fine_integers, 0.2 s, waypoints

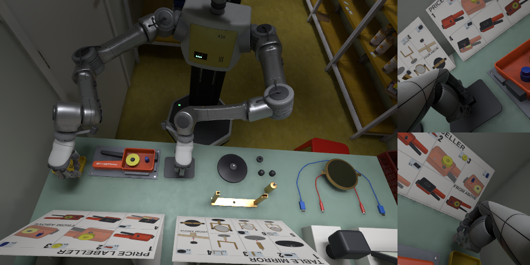R 807 -409 924, 8 -1 -100, 99 -12 8, 6, tips 16 38 134, 26 61 136, 7 58 135, -11 47 60. L 681 -35 846, 0 0 -100, -99 -17 0, 11, tips 16 -35 134, 25 -62 135, 7 -62 135, -11 -45 61. Base. Camera 1022 28 1731, -51 -1 -86, -16 98 8
80696,-40943,92407,23084,20364,850,556,1640,3763,13434,2612,6073,13615,734,5804,13517,-1083,4663,6039,68050,-3490,84601,-24003,20260,21,1110,1600,-3483,13373,2519,-6210,13548,711,-6215,13517,-1100,-4534,6085,0,0,0

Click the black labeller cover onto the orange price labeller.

80692,-40931,92420,23084,20364,852,40,1547,5101,13022,2311,4818,13128,726,5594,13414,-1082,4670,6041,68017,-3548,85443,-24001,20266,23,0,1716,-4965,12947,2385,-5441,13262,602,-5521,13149,-1099,-4606,6038,3,-14,1
